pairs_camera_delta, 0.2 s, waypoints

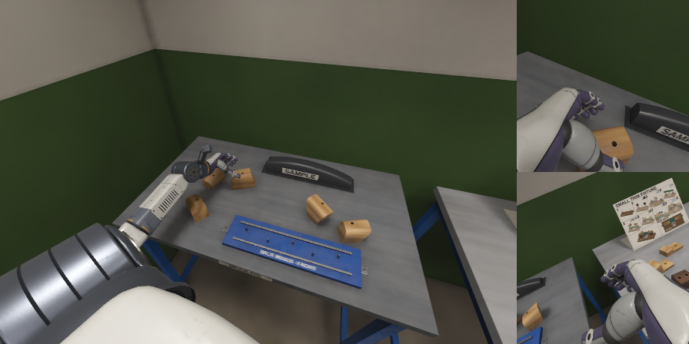R 538 275 300, -45 -4 89, 84 -36 40, 82, tips 15 -1 125, 21 95 126, 4 95 125, -12 96 122, -28 96 106. L -92 -19 842, 80 31 51, 20 66 -72, 82, tips 15 1 125, 21 -95 125, 4 -95 125, -12 -96 122, -28 -96 106. Base. Camera 1535, 0 -74 -68

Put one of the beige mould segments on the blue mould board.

R: position x=+0 y=+0 z=-1 rotation rx=+0.4 ry=+0.1 rz=+0.0 grip=-1 thumb thumb_x=+0 thumb_y=+0 thumb_z=+0 index index_x=+0 index_y=+0 index_z=+0 middle middle_x=+0 middle_y=-1 middle_z=+0 ring ring_x=+0 ring_y=+1 ring_z=+0 little little_x=+0 little_y=+1 little_z=+0 | L: position x=+23 y=+27 z=+28 rotation rx=-0.1 ry=+0.7 rz=+0.4 grip=-23 thumb thumb_x=+0 thumb_y=-12 thumb_z=+0 index index_x=+0 index_y=+13 index_z=+0 middle middle_x=+0 middle_y=+13 middle_z=+0 ring ring_x=+0 ring_y=+13 ring_z=+0 little little_x=+0 little_y=+12 little_z=+3 | base forward=+0 left=-1 turn_left=+0.0
